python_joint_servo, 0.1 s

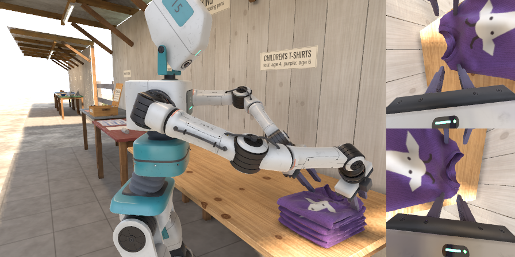R joints 69 19 -65 43 -90 51 -117, 732 -110 106, 44 52 -73, 64 40 66, 40. L joints 94 -4 -122 70 -119 71 35, 632 26 108, 63 26 -74, -57 -49 -66, 40. Torso joints 379. Base. Camera 250 -997 506, -9 98 -18, 100 9 0
right.servo_j([1.201, 0.339, -1.140, 0.742, -1.568, 0.887, -2.041])
right.gripper.move(0.040)
left.servo_j([1.644, -0.074, -2.127, 1.227, -2.085, 1.234, 0.612])
left.gripper.move(0.040)
torso.move(0.379)
base.move(0.000, 0.000, 0.000)

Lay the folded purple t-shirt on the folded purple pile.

right.servo_j([1.194, 0.314, -1.119, 0.703, -1.550, 0.857, -2.084])
left.servo_j([1.638, -0.084, -2.146, 1.208, -2.111, 1.237, 0.623])
